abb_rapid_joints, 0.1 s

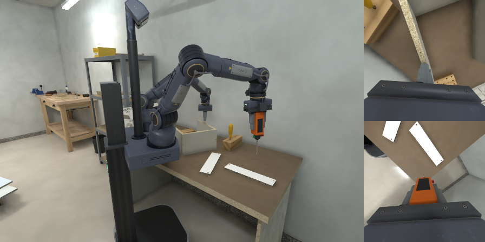R joints 74 24 66 89 -45 76 101, 422 -458 341, 7 -5 -100, 97 -22 8, 42. L joints -35 63 -62 81 37 60 40, 555 202 195, -1 0 -100, -90 43 1, 0. Torso joints 583. Base. Camera -227 -1040 597, 40 87 -27, 91 -42 -1
T_ROB_R: MoveAbsJ [74.0,23.6,66.4,89.4,-45.0,75.6,101.0], vmax, fine, tool0;
T_ROB_R: g_MoveTo 41.8;
T_ROB_L: MoveAbsJ [-34.8,63.4,-61.6,80.7,37.4,60.1,40.1], vmax, fine, tool0;
T_ROB_L: g_MoveTo 0.0;
Set_torso [583.4];
Set_base [0.0,0.0,0.0];

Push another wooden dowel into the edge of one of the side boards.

T_ROB_R: MoveAbsJ [73.8,23.6,66.3,89.3,-45.0,75.8,101.1], vmax, fine, tool0;
T_ROB_R: g_MoveTo 31.8;
T_ROB_L: MoveAbsJ [-33.8,64.6,-60.4,81.1,38.1,58.3,39.6], vmax, fine, tool0;
T_ROB_L: g_MoveTo 0.1;
